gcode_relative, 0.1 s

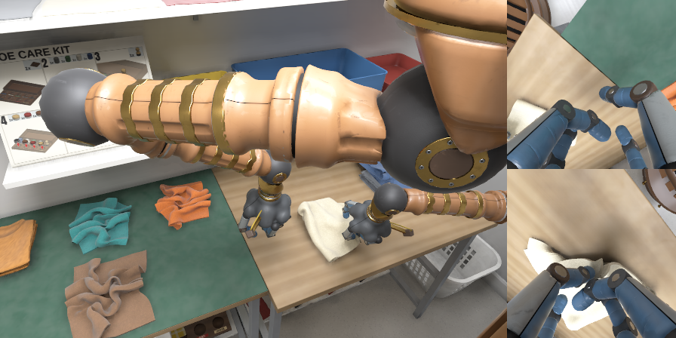R 434 -65 62, 34 -10 -93, -1 99 -11, 3, tips 0 -6 176, -21 0 142, 0 16 178, -72 0 179. L 473 259 169, 17 0 -99, 0 100 -1, 39, tips 0 30 179, -21 0 142, 0 -29 179, -72 0 179. Base. Camera -108 506 920, 73 -27 -64, -34 -94 1

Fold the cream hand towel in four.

T1 G91 G1 X-1.4 Y7.4 Z7.8 A0.0 B0.0 C0.0 S0.0
